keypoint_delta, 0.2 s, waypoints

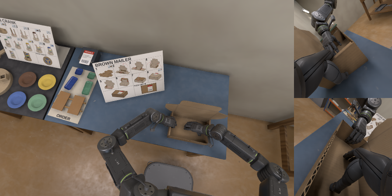R 302 1085 189, -2 100 2, -90 -3 43, 81, tips 15 -8 102, 18 89 104, 4 89 105, -11 90 102, -24 88 86. L 157 1074 219, 15 99 -3, -97 15 17, 10, tips 12 -28 103, 16 -50 104, 4 -51 103, -11 -52 101, -23 -54 91. Base. Camera 1098, 1 93 36, 100 -1 0

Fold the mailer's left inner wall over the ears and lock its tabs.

R498510501506497495506504495t500501501i500500500m499499501l500499501 L493474502501502499521496496t500508500i500491501m500492501r500492500l500491500 B500500500
